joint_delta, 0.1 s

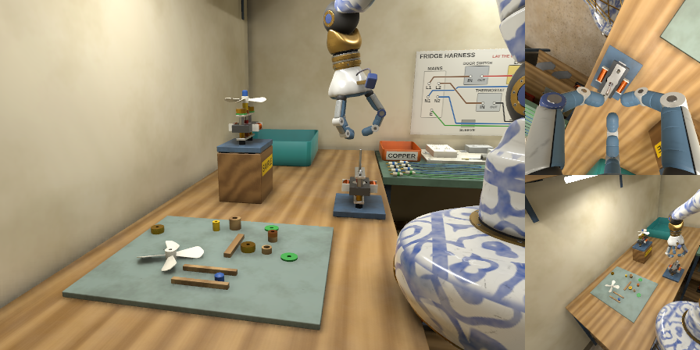R joints 50 20 9 106 -12 61 -42, 341 -293 170, -16 -3 -99, 98 14 -16, 27, tips 0 -21 132, 18 10 132, -19 11 132. Torso joints 491. Base. Camera 211 558 290, 37 -90 -24, -92 -38 -1

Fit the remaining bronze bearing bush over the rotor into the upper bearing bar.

R451475514548529473599495t500502498i496497497m504498497 B500500500
